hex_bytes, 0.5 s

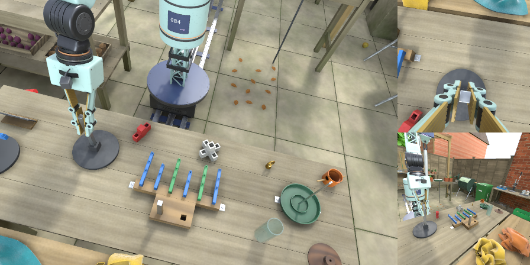R -291 717 463, -6 95 -32, -98 1 19, 14. Base. Camera 1679, 10 83 55, 99 -12 0

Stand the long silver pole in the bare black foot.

7D2802888800800800FFF800800800
